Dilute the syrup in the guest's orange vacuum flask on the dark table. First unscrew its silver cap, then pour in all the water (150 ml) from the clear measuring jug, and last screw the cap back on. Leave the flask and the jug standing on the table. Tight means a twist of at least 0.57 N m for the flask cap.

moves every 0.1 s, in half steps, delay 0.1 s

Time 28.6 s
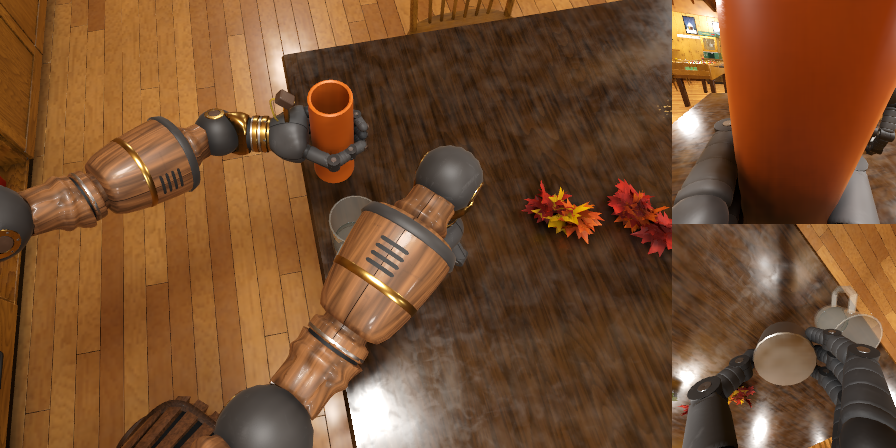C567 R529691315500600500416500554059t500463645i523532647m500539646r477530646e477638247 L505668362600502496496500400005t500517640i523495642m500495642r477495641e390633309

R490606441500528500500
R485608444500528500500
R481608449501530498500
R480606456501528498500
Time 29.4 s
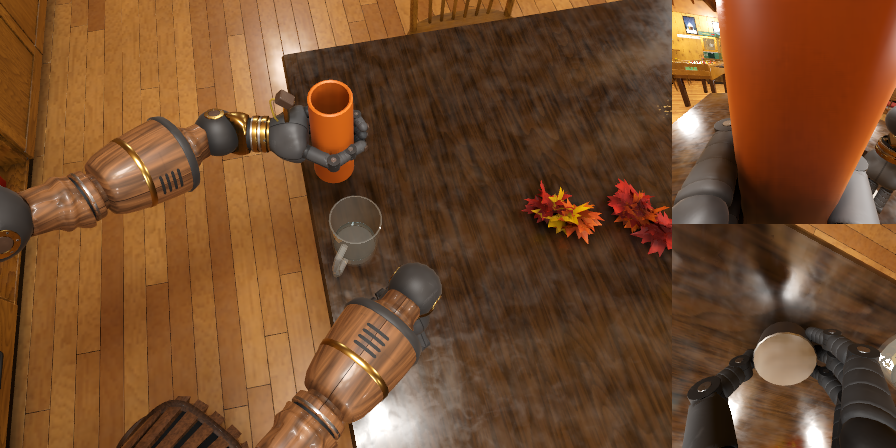C567 R523734298500600500440500580059t500463645i523532647m500539646r477530646e472648235 L505668362600502496496500400005t500517640i523495642m500495642r477495641e390634309

R498516499501500498500
hold
R498498499
hold
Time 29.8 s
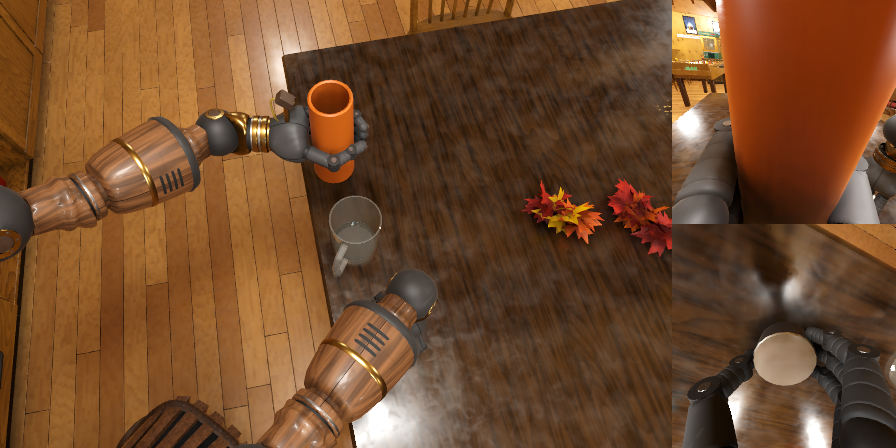C567 R523736298500600500440500580059t500463645i523532647m500539646r477530646e472648236 L505668362600502496496500400005t500517640i523495642m500495642r477495641e390633309

hold
R498500499500502500500t500525494i500485497m500486498r500486497 Lt500486496m500508497r500508497
R498498499t500509499i500495499m500495500r500495499
Rt500499500i500501500m500501500r500501500
